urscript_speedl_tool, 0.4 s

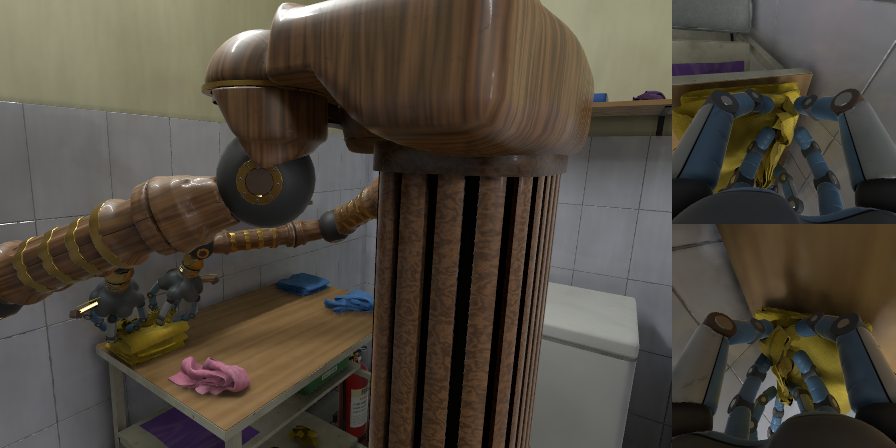R -520 512 1174, -47 86 20, -6 20 -98, 44, tips 0 -32 179, 33 0 178, 0 32 179, -32 0 179. L -621 507 1071, -30 86 42, -93 -18 -31, 43, tips 0 31 179, 31 0 178, 0 -31 178, -32 0 178. Base. Camera 592, 0 17 98, 100 -3 0

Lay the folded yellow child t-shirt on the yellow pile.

speedl(in_tool([-0.030, -0.019, -0.011, 0.04, -0.06, -0.01]), a=5) # right
rq_move(220) # right
set_thumb([0.000, 0.022, -0.011]) # right
set_index([-0.038, 0.000, -0.013]) # right
set_middle([0.000, -0.027, -0.016]) # right
set_ring([0.030, 0.001, -0.014]) # right
speedl(in_tool([-0.028, 0.018, -0.011, -0.03, -0.04, 0.01]), a=5) # left
rq_move(204) # left
set_thumb([0.000, 0.000, 0.003]) # left
set_index([-0.002, 0.000, 0.000]) # left
set_middle([-0.001, 0.003, 0.003]) # left
set_ring([0.003, 0.000, 0.001]) # left
set_base([0.000, 0.000, 0.000])
